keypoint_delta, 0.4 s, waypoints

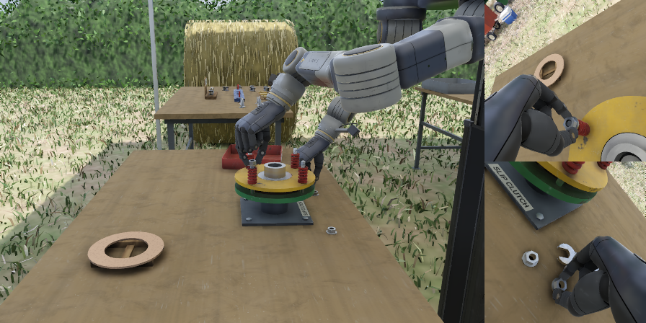R 193 410 1171, 0 100 0, -93 0 -37, 4, tips 15 33 124, 16 59 125, 6 45 63, -10 43 56, -22 42 51. L 21 267 931, 0 100 1, 95 -1 30, 5, tips 16 -33 124, 16 -60 126, 7 -45 64, -10 -43 57, -22 -42 52. Base. Camera 424, 0 28 96, 100 1 0

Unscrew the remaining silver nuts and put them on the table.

R500501501496500498504500501t502518494i503483494m500500500r500500500l500500500 L501501502492499503508499493t501484495i503517494m500500499r500500498l500500499 B500500500
